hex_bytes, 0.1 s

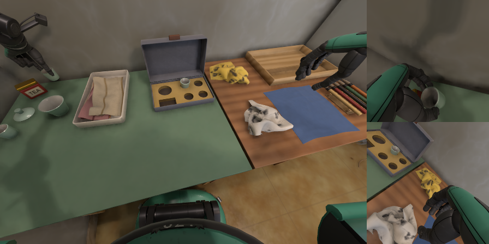R 349 216 276, 0 100 0, -43 0 90, 30, tips 15 24 124, 21 69 126, 4 70 125, -13 70 121, -28 72 109. L -581 333 467, -1 100 -1, 85 0 -52, 38, tips 15 -19 124, 24 -71 125, 6 -72 126, -10 -41 57, -22 -41 52. Base. Head -4 44. Camera 424, 1 85 53, 100 -2 0

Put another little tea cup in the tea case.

800800800800800800AEA80080080080080080080080080080080080080080080081C8C57B78047FE851C18800800800800800800800800800800800800800800800800800800800800
